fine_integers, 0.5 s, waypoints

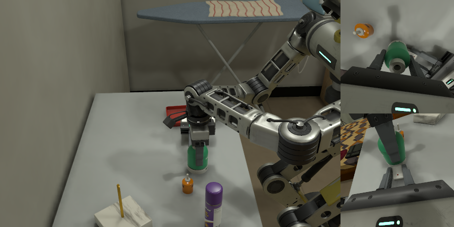R 498 56 19, 16 87 -47, 98 -18 0, 27. L 506 105 55, 0 0 -100, -6 -100 0, 59. Base. Camera 662 963 769, -8 -83 -55, -99 11 -3
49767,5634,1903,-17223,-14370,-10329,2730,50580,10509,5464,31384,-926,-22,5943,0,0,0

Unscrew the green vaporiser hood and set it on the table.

49764,5634,1913,-17235,-14378,-10337,1799,50581,10483,5592,27505,15251,10,5139,-23,-1,3
